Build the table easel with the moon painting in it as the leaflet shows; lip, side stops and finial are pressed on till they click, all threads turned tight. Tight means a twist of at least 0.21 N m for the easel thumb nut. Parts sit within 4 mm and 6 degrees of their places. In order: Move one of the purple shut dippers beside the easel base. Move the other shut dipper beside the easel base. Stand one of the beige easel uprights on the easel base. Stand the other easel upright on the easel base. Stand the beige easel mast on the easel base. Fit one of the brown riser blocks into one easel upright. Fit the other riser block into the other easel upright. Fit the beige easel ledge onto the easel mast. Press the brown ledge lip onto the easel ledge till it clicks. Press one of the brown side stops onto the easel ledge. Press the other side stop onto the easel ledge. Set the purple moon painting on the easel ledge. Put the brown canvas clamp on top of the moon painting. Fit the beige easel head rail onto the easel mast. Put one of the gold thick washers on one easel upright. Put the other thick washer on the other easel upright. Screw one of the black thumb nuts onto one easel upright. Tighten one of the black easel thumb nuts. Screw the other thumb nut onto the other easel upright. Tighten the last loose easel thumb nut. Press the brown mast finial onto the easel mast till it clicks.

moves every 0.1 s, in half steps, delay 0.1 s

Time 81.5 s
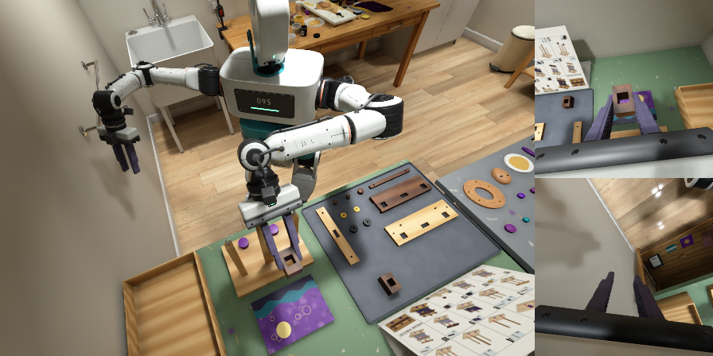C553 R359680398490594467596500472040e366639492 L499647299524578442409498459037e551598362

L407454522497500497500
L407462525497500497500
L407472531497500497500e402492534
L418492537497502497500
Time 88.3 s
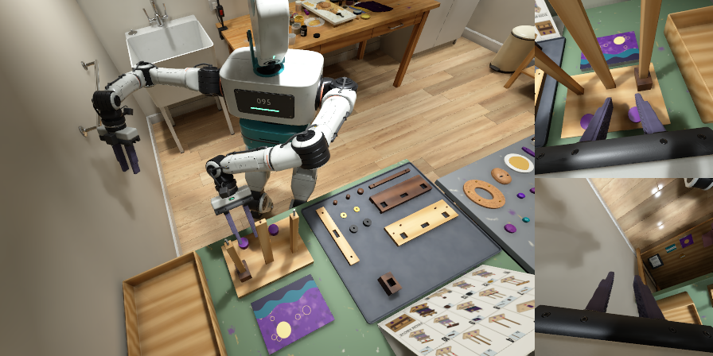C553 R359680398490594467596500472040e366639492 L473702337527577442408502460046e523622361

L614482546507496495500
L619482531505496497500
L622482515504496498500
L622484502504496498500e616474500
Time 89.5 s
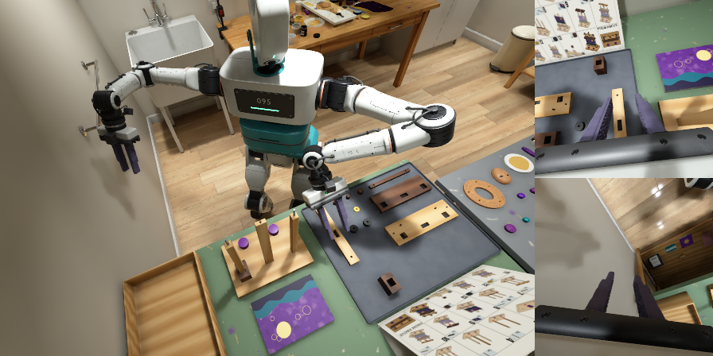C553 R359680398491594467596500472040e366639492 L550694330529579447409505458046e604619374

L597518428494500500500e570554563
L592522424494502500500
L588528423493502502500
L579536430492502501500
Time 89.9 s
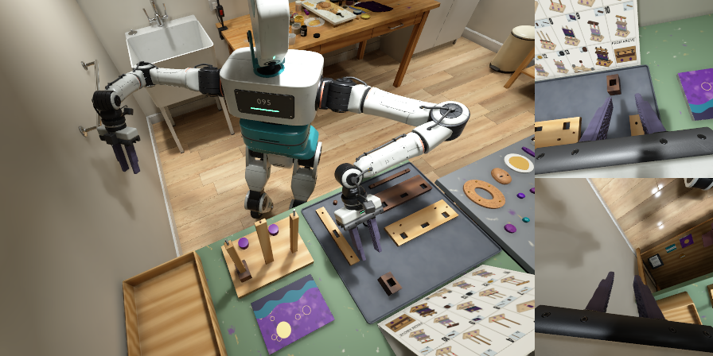C553 R359680398490594467596500472040e366639491 L571699313528578444409503459046e617628386

L561540445492502501500
L541538459494502500500
L520536477
L505528491
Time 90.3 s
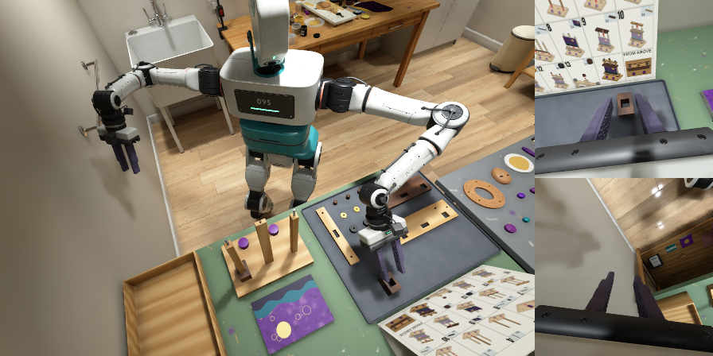C553 R359680398490594467596500472040e366639491 L583707302527576440409501460046e619632388

L500514497
hold
hold
L497510500
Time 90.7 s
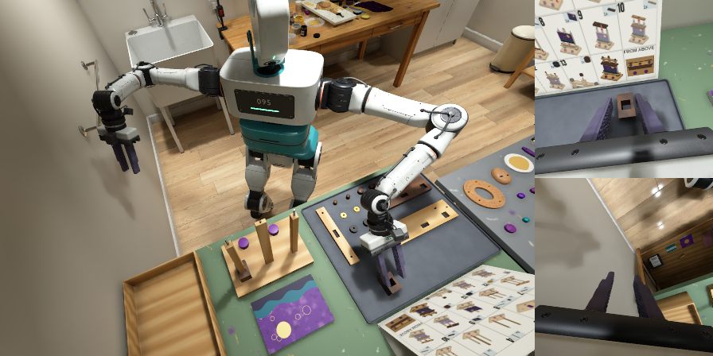C553 R359680398490594467596500472040e366639491 L584710301527576440408500460046e619632387

L497522500499500502500
L498534499
L497542500
L498536499
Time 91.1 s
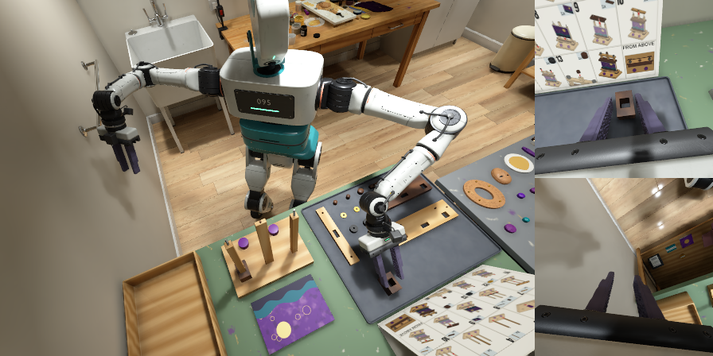C553 R359680398490594467596500472040e366639491 L583716301526575440408500460046e617633385

Re502500501 L500524500e500516497
L500514500e500514503
L502510501e500508503
hold
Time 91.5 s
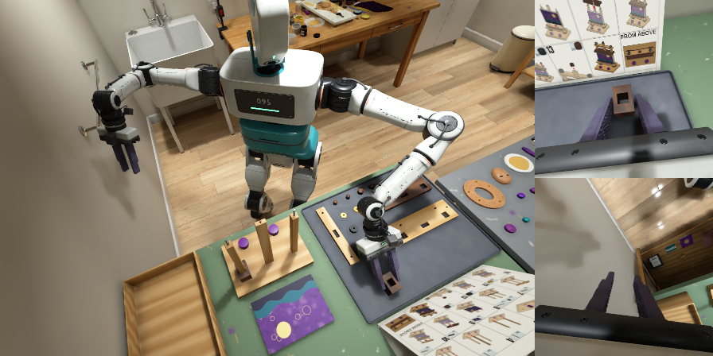C553 R359680398490594467596500472040e366639491 L583721301526575440408500460046e617636384

hold
hold
L500500500500500500482
hold
hold
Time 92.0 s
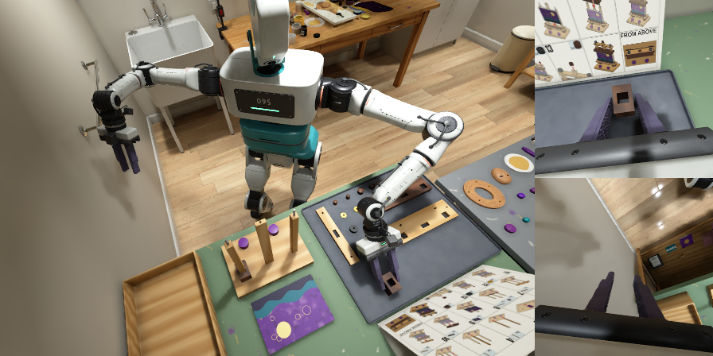C553 R359680398490594467596500472040e366639492 L583721301526575440408500460046e617636385

hold
hold
hold
L500492500
L500476500
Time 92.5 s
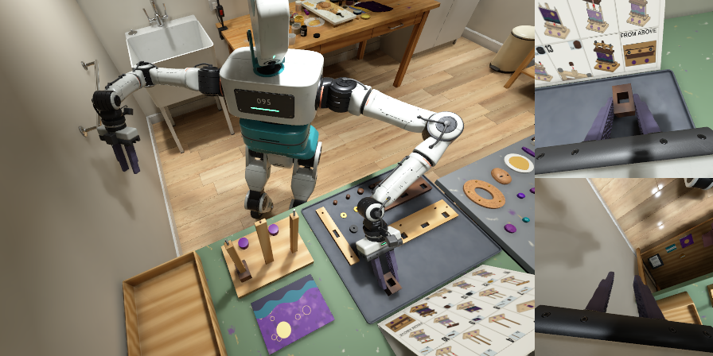C553 R359680398490594467596500472040e366639492 L583721301526575440408500460037e617636385

L493454502
L482430508502502501500
L470416514505504504500
L457412519503506505500
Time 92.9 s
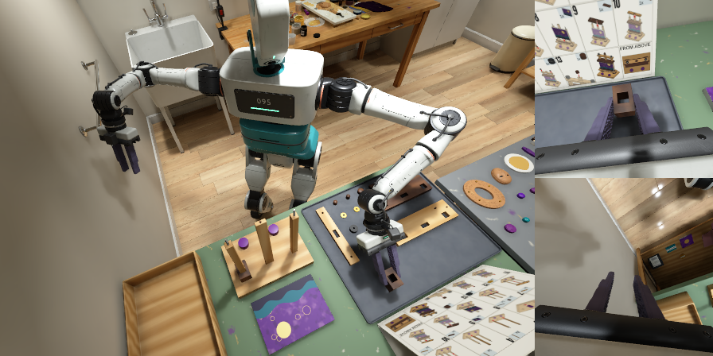C553 R359680398490594467596500472040e366639492 L579707303524577440408499461037e619633388

L450414521502504504500
L446416522502504504500
L444416523503504503500
L442418524503502503500e484470478
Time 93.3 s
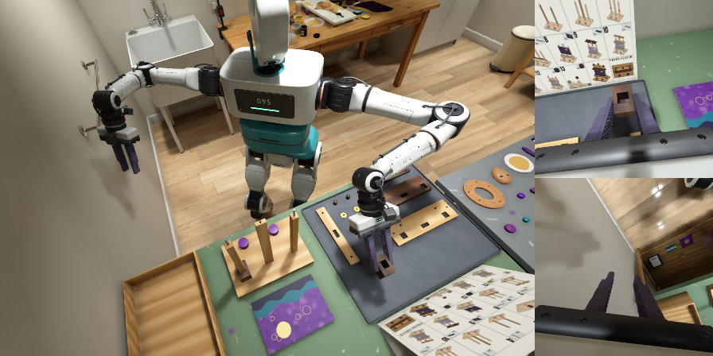C553 R359680398490594467596500472040e366639491 L568687308519578441407496465037e618629387

L438420523502502504500e480464475
L437422524e472458471
L437424524502502501500
L434424525502502501500
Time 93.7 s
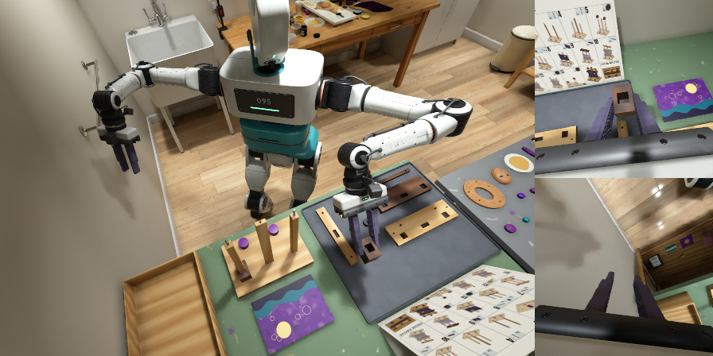C553 R359680398490594467596500472040e366639492 L554670314517579441406495466037e612621381

L434424525500500503500
L434426525500500503500
L430428526
L427430527
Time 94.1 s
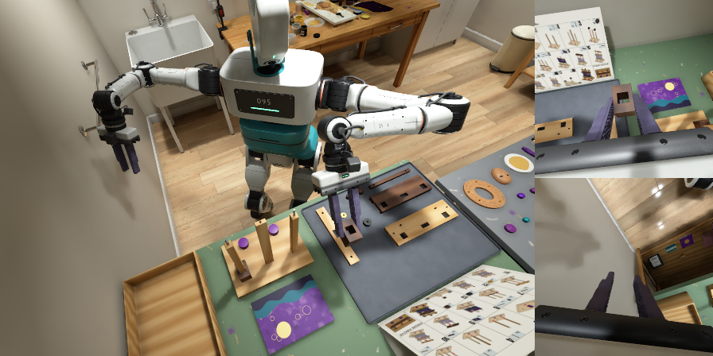C553 R359680398490594467596500472040e366639491 L539653320515580442406493466037e601610374

L427434527498500499500e433442477
L424438527e428432488
L423442528497498497500e422416504
L423452528497496495500e414416513
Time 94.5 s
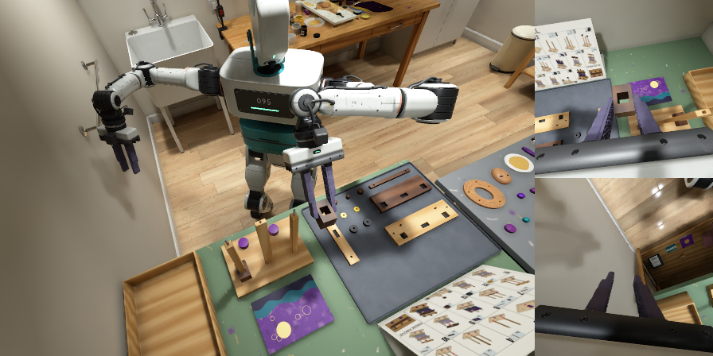C553 R359680398490594467596500472040e366639492 L522639327517579441406495466037e585595372

L429470524497494495500e415430516
L443496517497492492500e423452510
L462524510497494492500e442480497
L479550506498496496500e466504487
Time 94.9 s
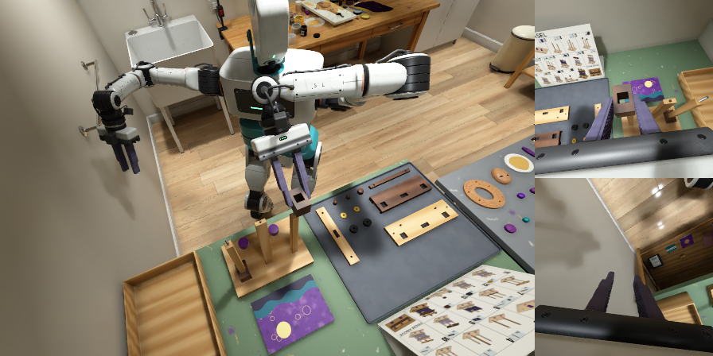C553 R359680398490594467596500472040e366639491 L510636331524576440408499461037e571584374

L493558502498498499500
L497548500
L500530500
hold
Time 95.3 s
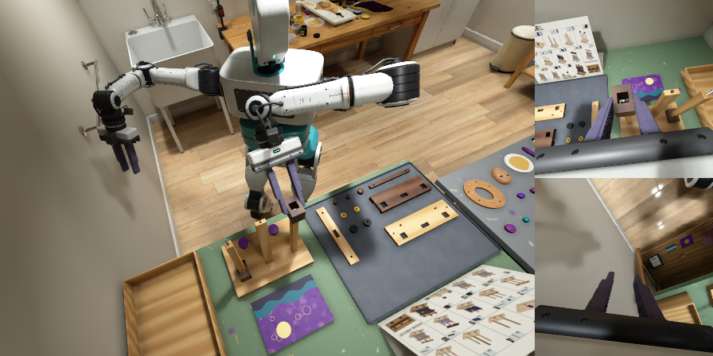C553 R359680398490594467596500472040e366639492 L508647331526575440408500460037e565586371

hold
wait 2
L500500500
L500502500
L498506499
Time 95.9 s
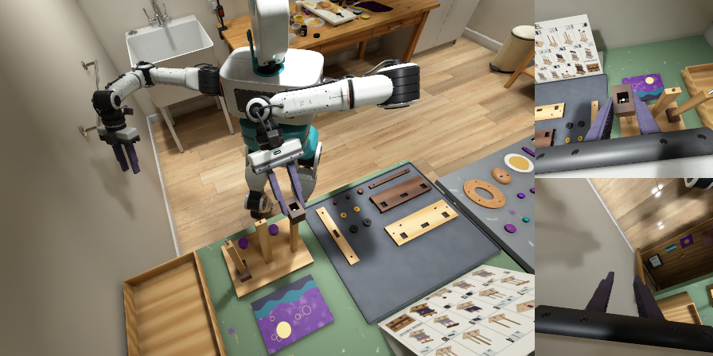C553 R359680398490594467596500472040e366639492 L508648331526575440408500460037e565587371

L498508499
L500510500
L500512500
L500512500
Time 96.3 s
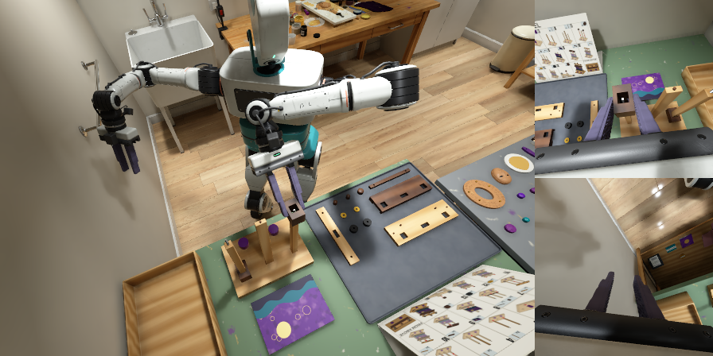C553 R359680398490594467596500472040e366639492 L508650331526575440408500460037e565588370

L500512500
hold
hold
hold
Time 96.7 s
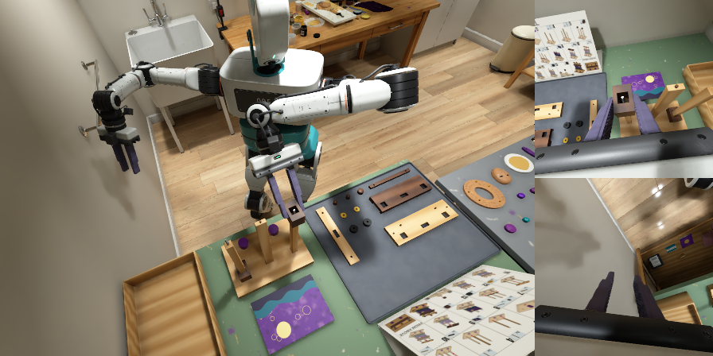C553 R359680398490594467596500472040e366639492 L508652331526575440408500460037e565588370

L500516500
L500538500
L500562500e489518485
L500580503e484524481
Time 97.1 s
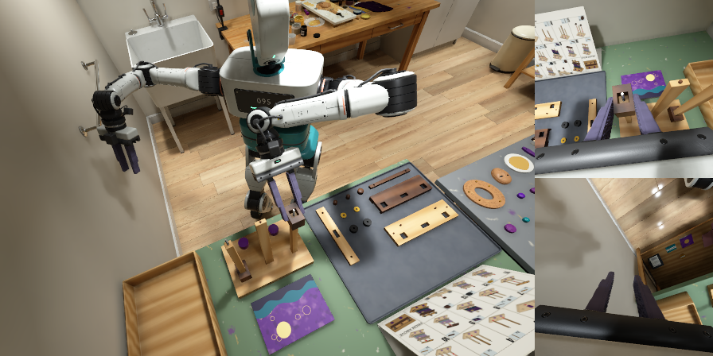C553 R359680398490594467596500472040e366639492 L508660331526575440408500460037e563591367

L500586503
L500588500
L500588500
L499588502
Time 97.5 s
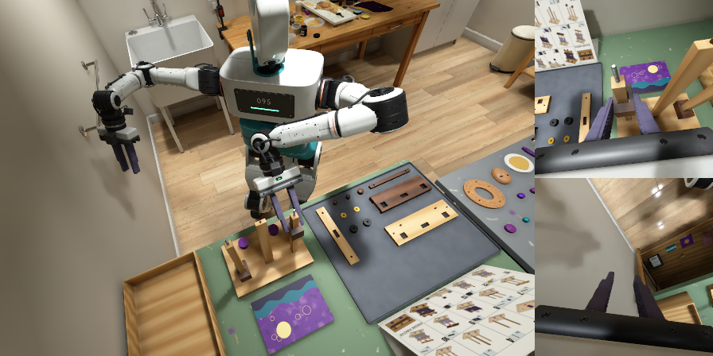C553 R359680398490594467596500472040e366639492 L508680331526575440408500460037e559599362

L499588502e476540479
L502588501
L502588501
L500586500
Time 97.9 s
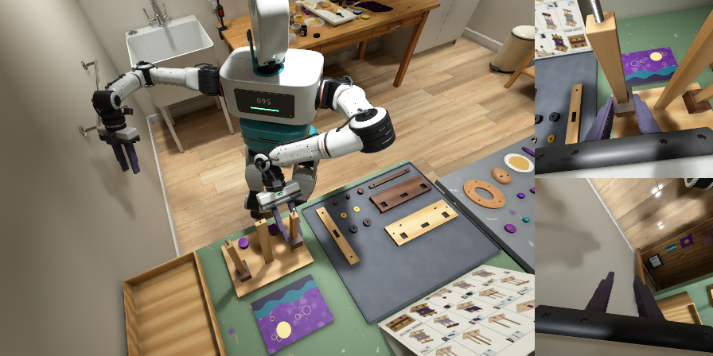C553 R359680398490594467596500472040e366639492 L509700332526575440408500460037e553610357

L499572502
L502556501
L500540500
L500528500
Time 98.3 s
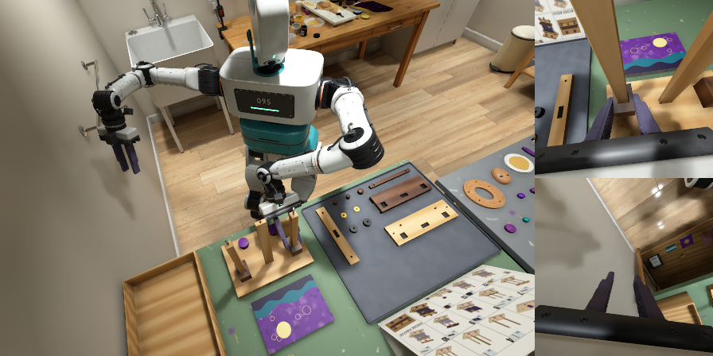C553 R359680398490594467596500472040e366639492 L509713332526575440408500460037e549618355

L499518502
L500512500
L500506500
hold
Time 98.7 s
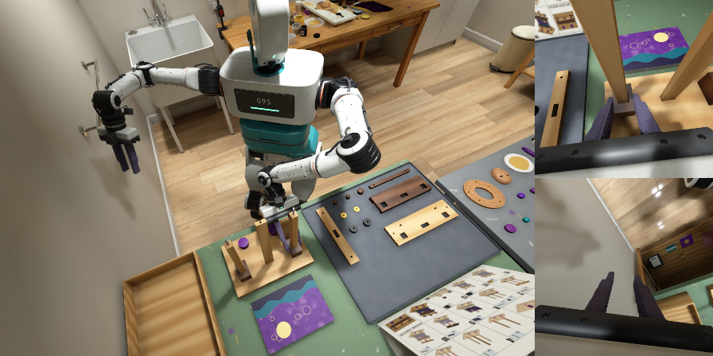C553 R359680398490594467596500472040e366639492 L508716332526575440408500460037e549620355

hold
L502500501501500498510
L502500501501500498509
L500500500500500500500
hold
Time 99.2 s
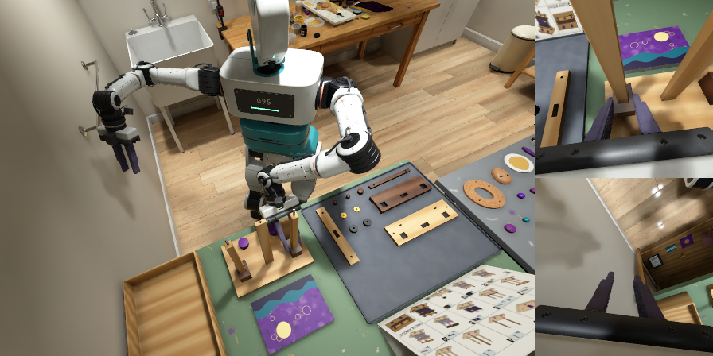C553 R359680398490594467596500472040e366639492 L509716332527575440408500460043e549620355

L498496506
L493486518
L484470534e482478506
L477454551e474470509
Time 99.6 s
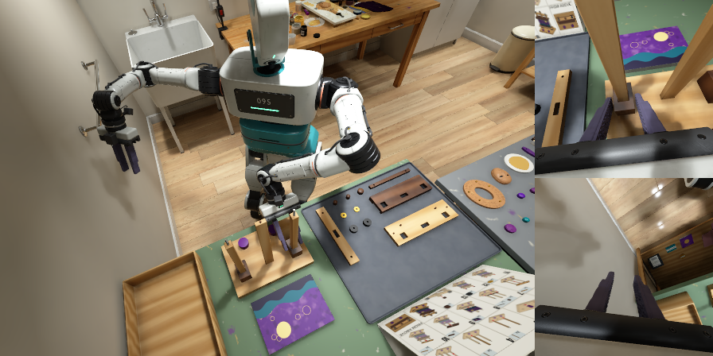C553 R359680398490594467596500472040e366639492 L508714334526576440408500460046e547618355

L484452558506498502500e489470509
L505460552513494506500
L539468544524486512500
L572470542533478520500
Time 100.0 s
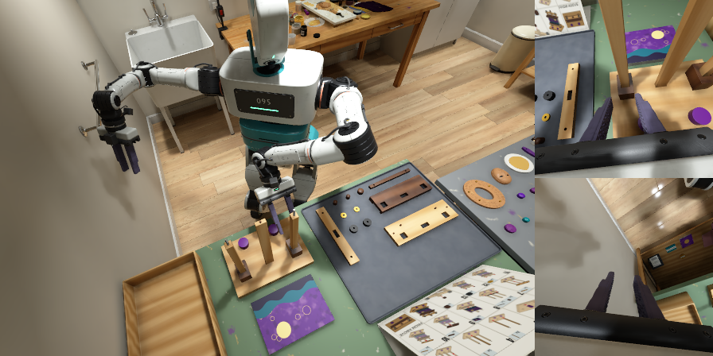C553 R359680398490594467596500472040e366639492 L507704346525580446410500457046e553612357

L593474536535474527500
L601478527533472529500e687498556
L602482520529470530500e683514582
L602486514526470531500e671540602
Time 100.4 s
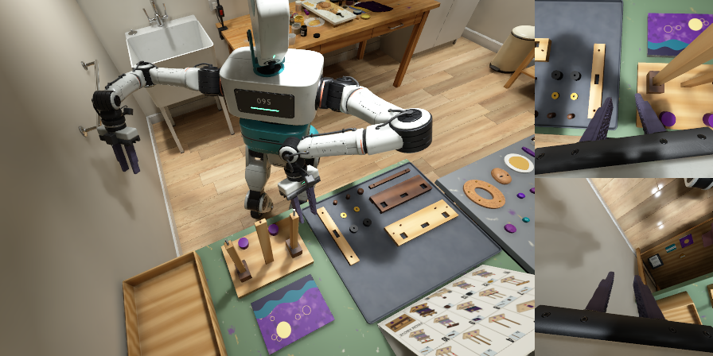C553 R359680398491594467596500472040e366639492 L527698353515595473420495440046e594612368

L606490509524468531539
L608492506522468530500
L609494502519468530500
L612498499518466531500
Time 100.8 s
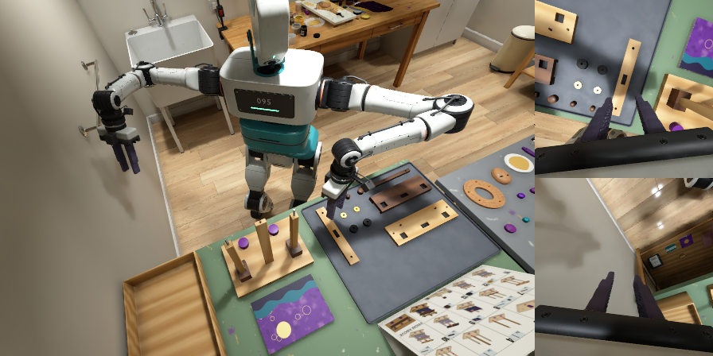C553 R359680398491594467596500472040e366639492 L550696354495600492439490422046e624629397

L615500499518464531500
L618500499516464530500e522572603
L618504499515464532500e508566586
L616506497515464532500e501550567
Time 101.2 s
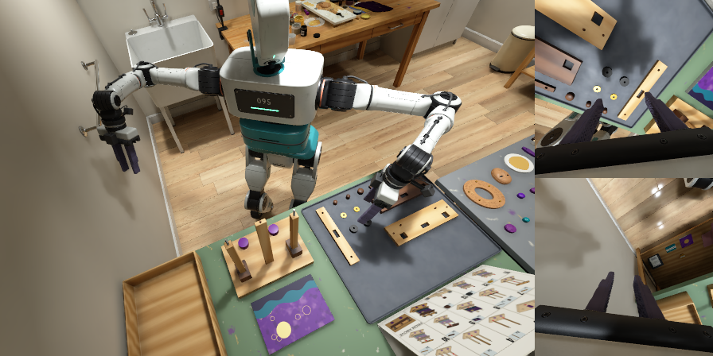C553 R359680398491594467596500472040e366639492 L575695354470595500464489407085e630647421

L618508499514464530500e498532548
L618512499511464530500e497524534
L618516501511462530500e496520523
L617518506508462531500e497514513
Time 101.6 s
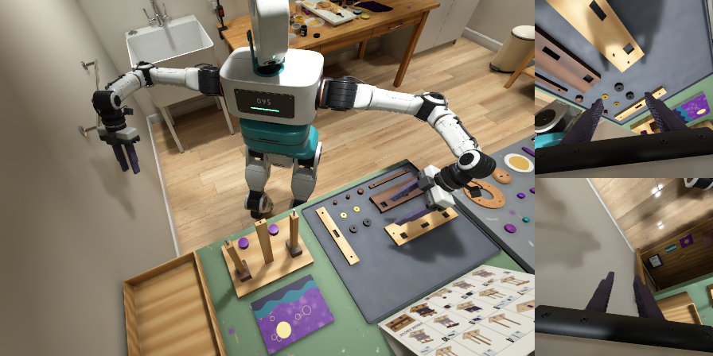C553 R359680398490594467596500472040e366639492 L600697353447584497493492401085e630653429

L616522510506460529500e498510506
L612530517504460530500e497512500
L605536522501460527500
L587538522500466521500
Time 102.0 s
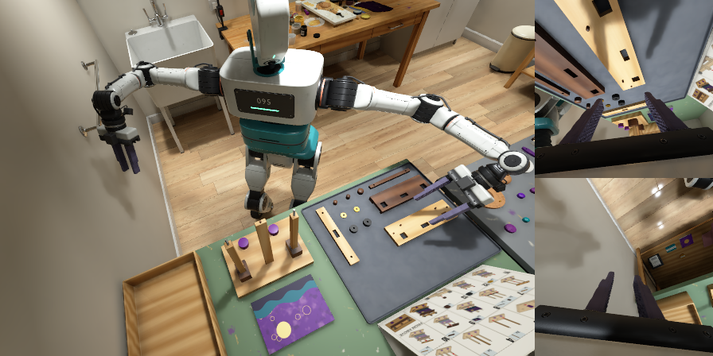C553 R359680398490594467596500472040e366639492 L625703356430569481524498403085e629656430

L564538521498474514500
L539536513499484507500
L518534507
L506520500
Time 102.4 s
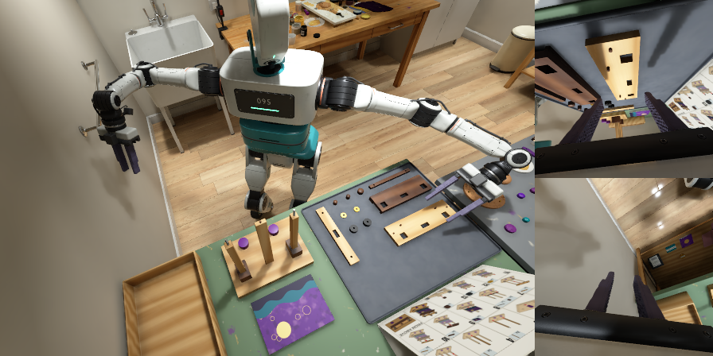C553 R359680398490594467596500472040e366639492 L637711359427561469540500408085e628658427

hold
hold
hold
L502512501500498500500
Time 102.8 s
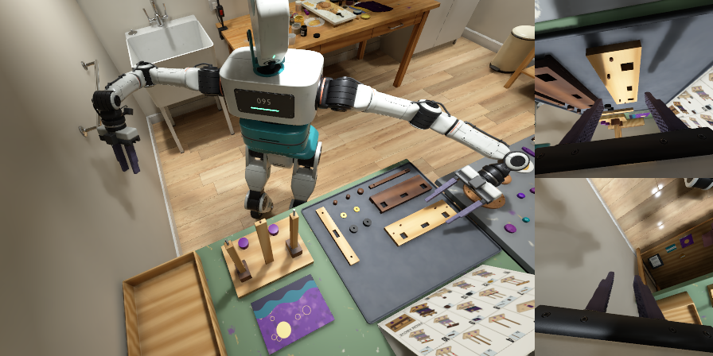C553 R359680398490594467596500472040e366639492 L637713359428562469540500408085e628658427

L502524501
L500536500
L500542500
L500536500
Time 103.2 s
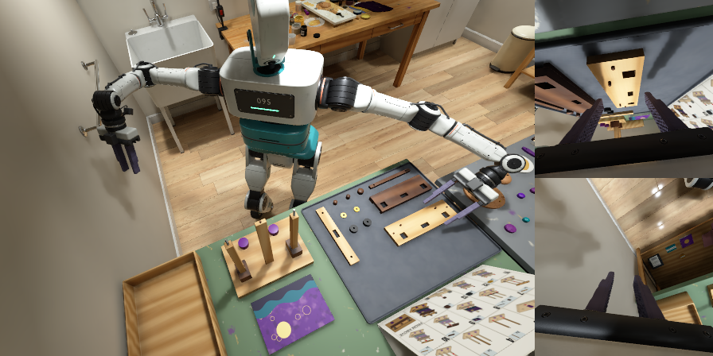C553 R359680398490594467596500472040e366639492 L637717359428562468540500409085e628660426

L500524500
L502514501
L502510501
hold
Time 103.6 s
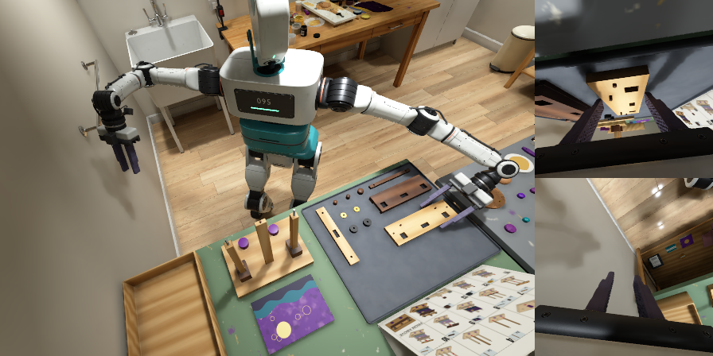C553 R359680398490594467596500472040e366639492 L637724359428562468541500409085e626662423

L500502500
hold
hold
L500500500500500500482
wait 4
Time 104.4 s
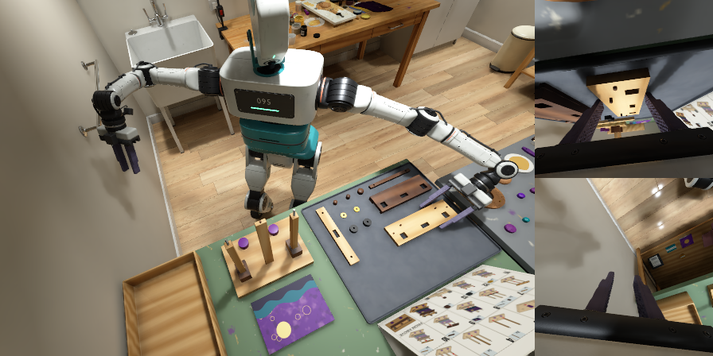C553 R359680398490594467596500472040e366639492 L637724359428562468540500409080e626663423

hold
L500490500
L500476500
L493456496
